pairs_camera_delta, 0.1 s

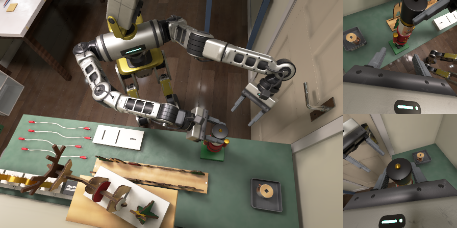R 177 68 683, 90 33 27, -21 90 -38, 56. L 273 7 725, -42 72 55, -65 -67 37, 72. Base. Camera 941, -10 -41 -91

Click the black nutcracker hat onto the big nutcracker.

R: position x=+1 y=+3 z=+7 grip=-14 | L: position x=+0 y=+0 z=+0 | base forward=+0 left=+0 turn_left=+0.0
